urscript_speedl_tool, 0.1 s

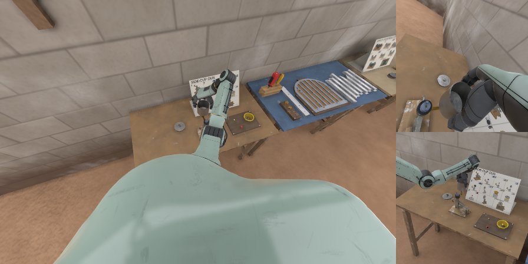R 35 698 602, 1 100 0, -97 0 23, 91, tips 19 1 149, 31 111 150, 8 112 150, -14 48 80. Base. Camera 942, 0 87 49, 100 0 0

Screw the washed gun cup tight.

speedl(in_tool([0.003, -0.002, -0.005, -0.01, 0.01, -0.15]), a=5)
rq_move(53)
set_thumb([0.000, 0.000, 0.000])
set_index([0.000, 0.000, 0.000])
set_middle([0.000, 0.000, 0.000])
set_ring([0.000, 0.000, 0.000])
set_base([0.000, 0.000, 0.00])
